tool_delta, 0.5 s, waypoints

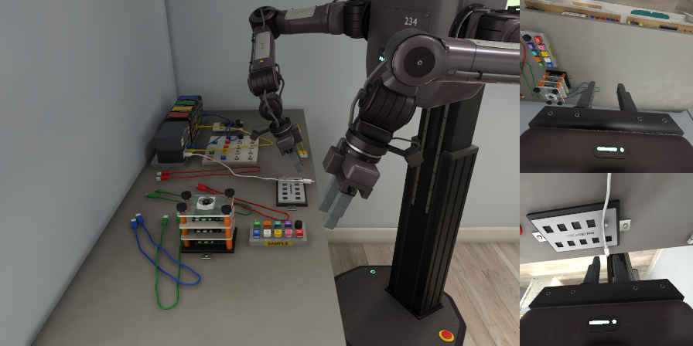R 106 569 1114, 40 91 -3, 8 0 100, 23. L 107 392 583, -38 93 0, 0 -1 -100, 40. Base. Camera 640, -1 47 88, 100 3 0

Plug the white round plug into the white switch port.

R497499550499508496500 L500500500 B500500500
